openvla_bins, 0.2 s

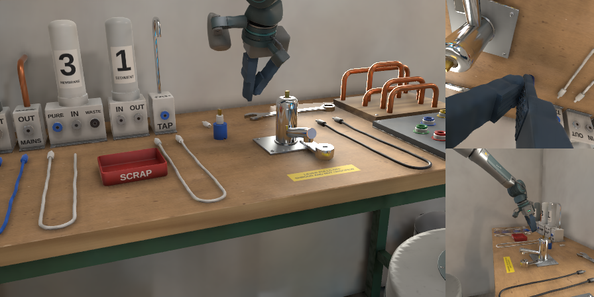R 61 -123 954, -8 71 70, -96 14 -26, 0. Camera 360, -3 -94 -35

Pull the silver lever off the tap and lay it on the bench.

128 128 128 128 128 128 0
